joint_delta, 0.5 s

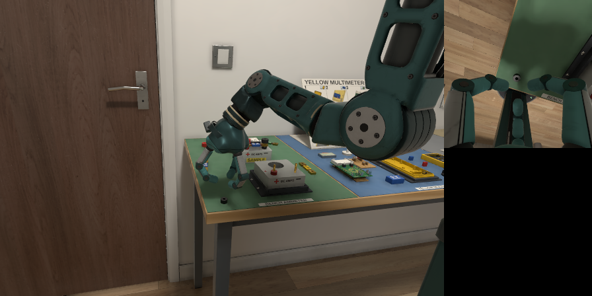R joints -18 -1 102 36 -81 116, 373 160 53, 2 1 -100, -14 -99 -1, 35, tips 0 -26 137, 23 13 136, -22 13 136. Torso joints 779. Base. Camera -180 298 352, 92 -21 -34, -21 -98 3

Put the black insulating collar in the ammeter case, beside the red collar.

R495507477500503497501t500500500i500500500m500500500
